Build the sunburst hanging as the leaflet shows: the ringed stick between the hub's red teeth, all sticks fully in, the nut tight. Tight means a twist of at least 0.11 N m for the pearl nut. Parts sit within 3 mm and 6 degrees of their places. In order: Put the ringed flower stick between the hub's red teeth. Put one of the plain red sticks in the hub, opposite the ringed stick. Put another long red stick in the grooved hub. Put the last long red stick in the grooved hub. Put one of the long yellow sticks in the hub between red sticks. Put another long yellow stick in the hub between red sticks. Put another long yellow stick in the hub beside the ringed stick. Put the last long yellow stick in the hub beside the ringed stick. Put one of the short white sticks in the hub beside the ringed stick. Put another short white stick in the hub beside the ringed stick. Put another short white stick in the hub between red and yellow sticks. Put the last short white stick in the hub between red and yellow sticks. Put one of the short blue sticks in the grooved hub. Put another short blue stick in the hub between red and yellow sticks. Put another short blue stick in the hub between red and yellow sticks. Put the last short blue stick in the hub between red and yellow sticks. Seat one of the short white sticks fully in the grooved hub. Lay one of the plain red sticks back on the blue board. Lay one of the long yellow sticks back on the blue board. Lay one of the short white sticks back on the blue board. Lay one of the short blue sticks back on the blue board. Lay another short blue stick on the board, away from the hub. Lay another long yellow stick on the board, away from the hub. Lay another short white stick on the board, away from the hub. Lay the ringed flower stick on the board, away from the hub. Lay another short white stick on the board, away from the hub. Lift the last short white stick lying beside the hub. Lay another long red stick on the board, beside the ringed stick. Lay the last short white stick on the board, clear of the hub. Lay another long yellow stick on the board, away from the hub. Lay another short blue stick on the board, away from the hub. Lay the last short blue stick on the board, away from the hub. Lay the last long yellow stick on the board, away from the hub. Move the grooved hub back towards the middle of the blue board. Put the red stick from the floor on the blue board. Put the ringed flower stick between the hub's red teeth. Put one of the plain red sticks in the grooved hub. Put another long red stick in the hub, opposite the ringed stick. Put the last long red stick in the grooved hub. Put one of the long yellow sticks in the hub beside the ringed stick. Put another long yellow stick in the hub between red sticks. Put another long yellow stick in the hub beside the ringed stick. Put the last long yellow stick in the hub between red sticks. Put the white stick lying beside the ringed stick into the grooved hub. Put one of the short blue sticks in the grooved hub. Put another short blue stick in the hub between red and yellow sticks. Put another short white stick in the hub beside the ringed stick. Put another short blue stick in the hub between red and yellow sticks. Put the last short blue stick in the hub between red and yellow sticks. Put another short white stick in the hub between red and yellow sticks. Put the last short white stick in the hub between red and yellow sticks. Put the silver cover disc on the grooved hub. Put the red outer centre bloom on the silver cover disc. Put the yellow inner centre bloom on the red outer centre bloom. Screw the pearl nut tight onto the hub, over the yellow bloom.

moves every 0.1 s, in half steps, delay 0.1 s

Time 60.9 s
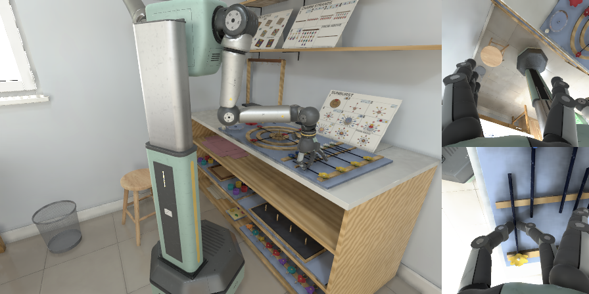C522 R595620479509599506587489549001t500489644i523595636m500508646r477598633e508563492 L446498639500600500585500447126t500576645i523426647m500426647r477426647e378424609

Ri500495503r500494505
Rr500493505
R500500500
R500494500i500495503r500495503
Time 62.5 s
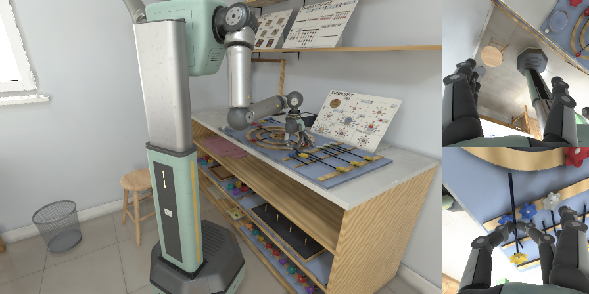C522 R589610519511599501599489513000t500490645i523579645m500508647r477584643e526559462 L446498639500600500585500447126t500576645i523426647m500426647r477426647e378424609

R482498624502536499500
R482502624502536499500
R484508615503532501500
R487512598503526501500
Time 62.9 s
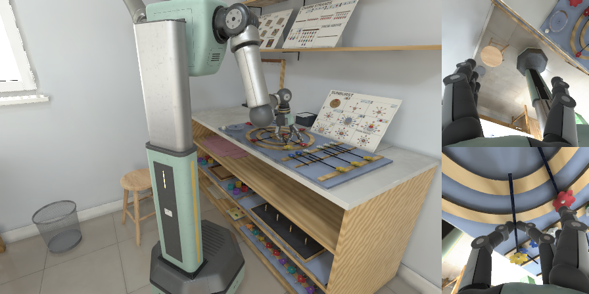C522 R585611545511599497598489487000t500490645i523579645m500508647r477582644e544559475 L446498639500600500585500447126t500576645i523426647m500426647r477426647e378424609

R488512573503520501500
R491508545502514499500
R496506522
R501502506
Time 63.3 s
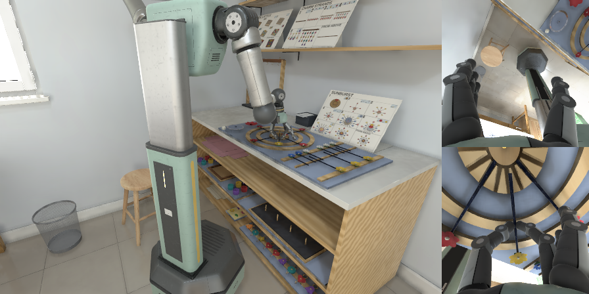C522 R582614559511599496596488473000t500490645i523579645m500508647r477582644e545560485 L446498639500600500585500447126t500576645i523426647m500426647r477426647e378424609

R500500500503500501500
hold
hold
R497508499
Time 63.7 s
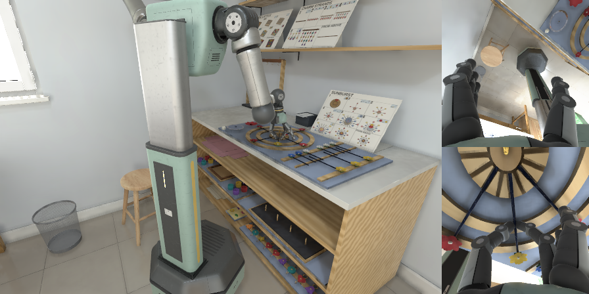C522 R582614560511599497596489473000t500490645i523579645m500508647r477582644e544560486 L446498639500600500585500447126t500576645i523426647m500426647r477426647e378424609

R496516500
R497518499
R499514498
R499512498
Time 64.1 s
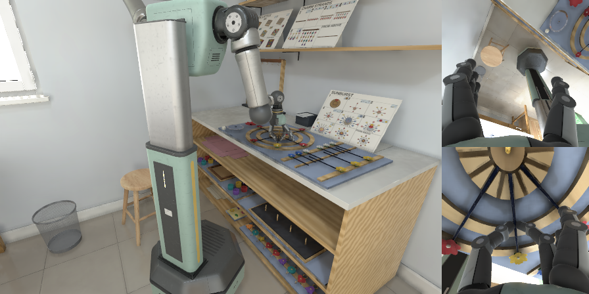C522 R582617560510599497596489473000t500490645i523579645m500508647r477582644e540562488 L446498639500600500585500447126t500576645i523426647m500426647r477426647e378424609

R499508498
R501502502
R502500504
hold
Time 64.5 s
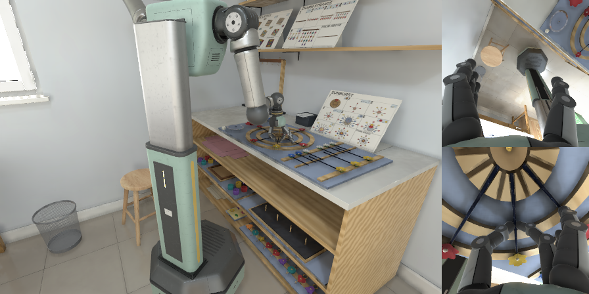C522 R582619561511599497596489473000t500490645i523579645m500508647r477582644e539562489 L446498639500600500585500447126t500576645i523426647m500426647r477426647e378424609

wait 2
Rt500503499m500495498
Rt500501500m500499500
Rt500499500m500501500
hold
Rt500499500m500501500
Rt500498500m500501500
Rt500494500i500502499m500505500r500501499
Rt500492500i500511494m500507500r500511493
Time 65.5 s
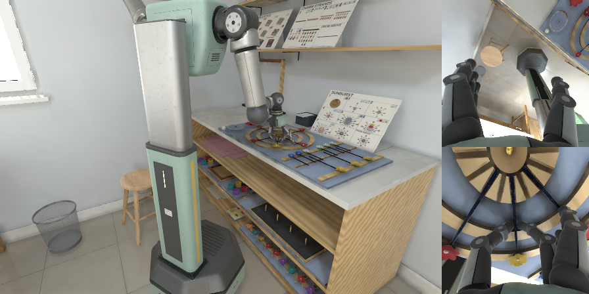C522 R582619561511599497596489473006t500487645i523579645m500511647r477582644e539562489 L446498639500600500585500447126t500576645i523426647m500426647r477426647e378424609

Rt500495500i500512493r500516490
Ri500518488r500513491
Rr500511492
R501498497500502500500i500511491r500505496
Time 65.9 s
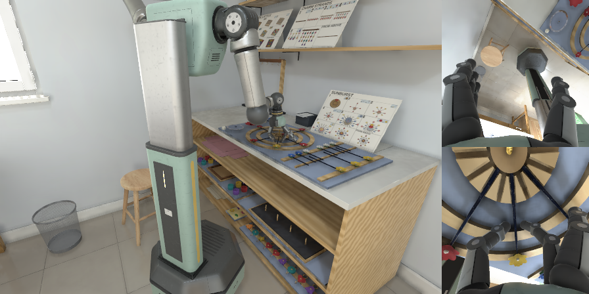C522 R582619561511599497596489473017t500482645i523596635m500517647r477596635e539562489 L446498639500600500585500447126t500576645i523426647m500426647r477426647e378424609

R501494497i500506495r500504497
R502486499r500504496
R502476495500498500500i500502498r500503497
R504468489500496500500
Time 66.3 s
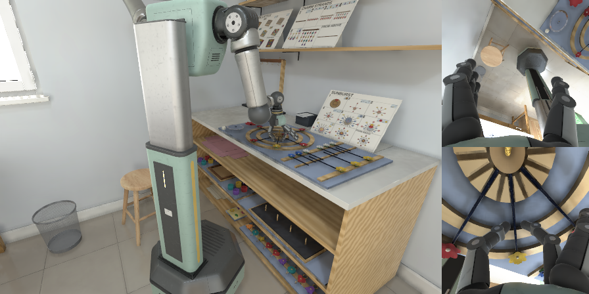C522 R582616561511599497596489473017t500482645i523602630m500517647r477601631e542561487 L446498639500600500585500447126t500576645i523426647m500426647r477426647e378424609

R513468473500492500500
R527470451500484500500e516492461
R540478424501476502500e493496450
R551488401501470502500
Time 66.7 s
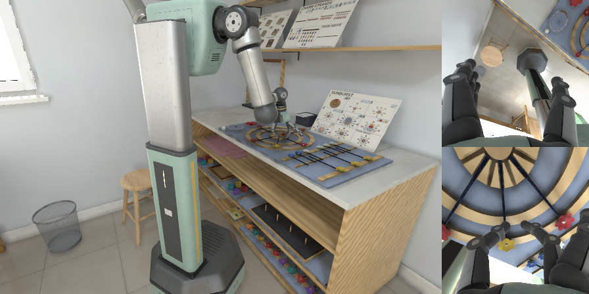C522 R588610551511599499598489484017t500482645i523602629m500517647r477602629e545559478 L446498639500600500585500447126t500576645i523426647m500426647r477426647e378424609

R556496389500466500500
R559498385500462500500
R560500384499462498500
R560502384499462498500
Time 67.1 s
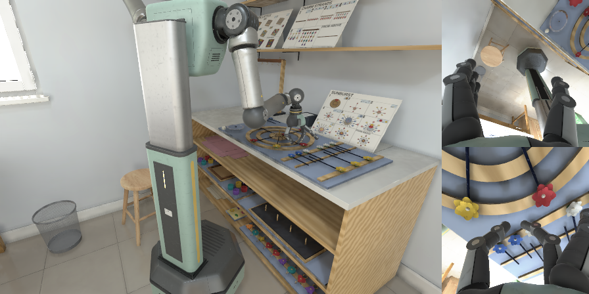C522 R601609526511599502599489512017t500482645i523602629m500517647r477602629e530562474 L446498639500600500585500447126t500576645i523426647m500426647r477426647e378424609

R561504382497462499500
R560508384497462499500
R554514394499466498500
R545518412500472500500
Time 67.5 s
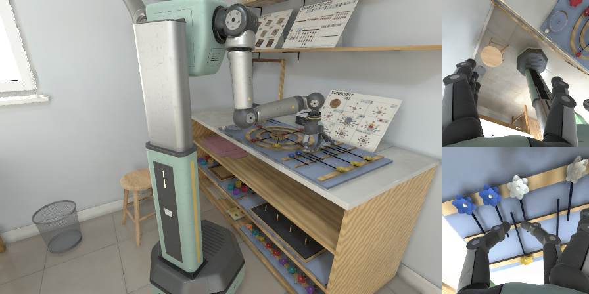C522 R614611502510599505592489538017t500482645i523602629m500517647r477602629e524564484 L446498639500600500585500447126t500576645i523426647m500426647r477426647e378424609

R533518436498480501500
R521512462497486499500
R509506482
R502502495
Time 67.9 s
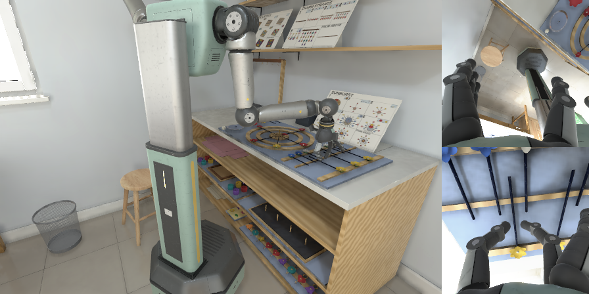C522 R619614492509599505587489548017t500482645i523602629m500517647r477602629e527564489 L446498639500600500585500447126t500576645i523426647m500426647r477426647e378424609

hold
hold
hold
R500512500t500504500m500495500
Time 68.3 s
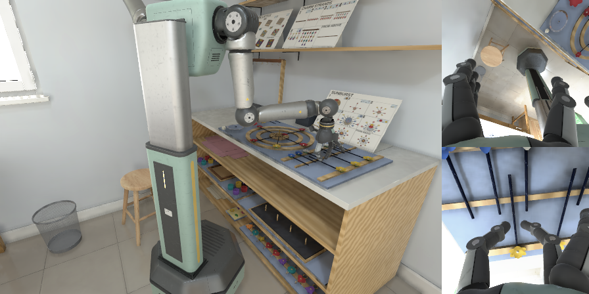C522 R619614492509599505587489548017t500482645i523602629m500517647r477602629e527564489 L446498639500600500585500447126t500576645i523426647m500426647r477426647e378424609

R499524498502498499500t500505500m500494500
R497526499t500505500m500494500
R498520501500500500500t500505500m500494499
R497512499t500505500m500494499
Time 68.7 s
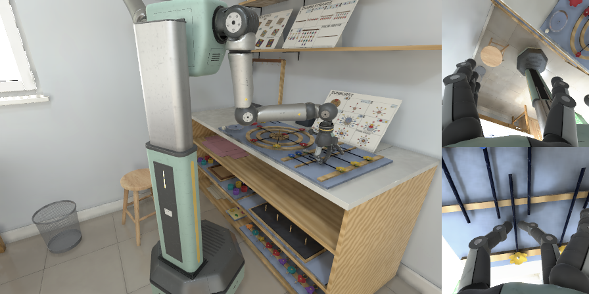C522 R619619492509599506587489549006t500487645i523602629m500511647r477602629e527564494 L446498639500600500585500447126t500576645i523426647m500426647r477426647e378424609

R499504498t500505500m500494500
Rt500501500m500499500
Rt500502499i500499501m500494497r500499501
Rt500505497i500497503m500490494r500494505
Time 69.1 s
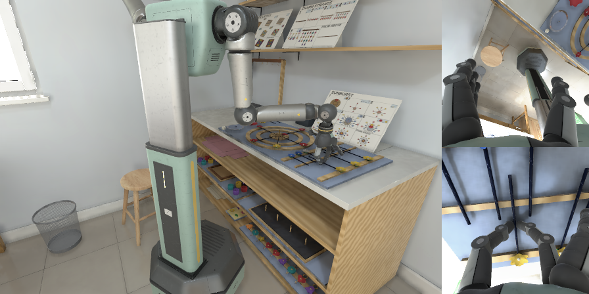C522 R618619492509599506587489549002t500489645i523602629m500509647r477602629e527564493 L446498639500600500585500447126t500576645i523426647m500426647r477426647e378424609

Ri500494505m500490495
Rt500507497i500494505r500494505
Rt500506498i500494505r500494505
Ri500494505r500493505
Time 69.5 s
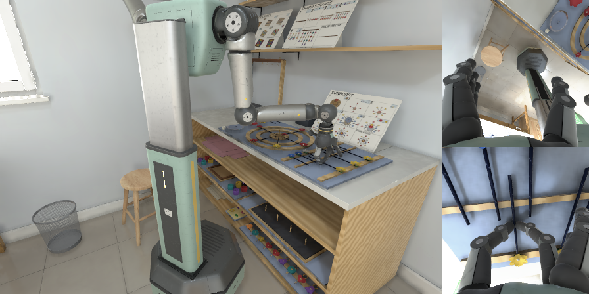C522 R619619492509599505587489549000t500489644i523596634m500507646r477596635e527564493 L446498639500600500585500447126t500576645i523426647m500426647r477426647e378424609

Ri500493505r500493505
Ri500493504r500493504
R501492497i500493504r500493504
R501482497i500493504r500493504
